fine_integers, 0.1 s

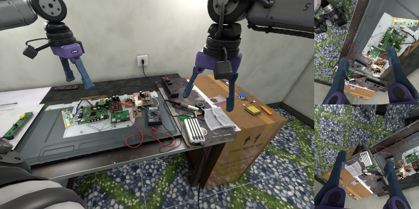R 437 83 322, 0 0 -100, 0 100 0, 100. L 333 487 312, 0 -2 -100, 4 100 -2, 100. Camera 114 44 529, 68 41 -61, 52 -86 0
43705,8296,32199,-18,31415,7,10000,33287,48696,31217,640,31376,-384,10000

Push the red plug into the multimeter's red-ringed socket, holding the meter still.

43723,8295,32187,-12,31417,-1,10000,34309,49022,28463,2156,31150,-1160,10000
